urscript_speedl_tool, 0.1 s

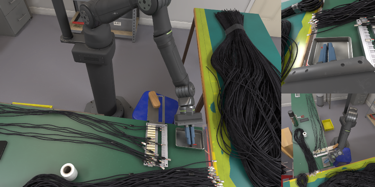R 250 773 357, 11 55 -83, -99 0 -13, 6. Camera 793, 3 78 62, 100 -4 0

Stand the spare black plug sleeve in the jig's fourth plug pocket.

speedl(in_tool([0.034, 0.002, -0.014, 0.24, -0.10, -0.09]), a=5)
rq_move(243)
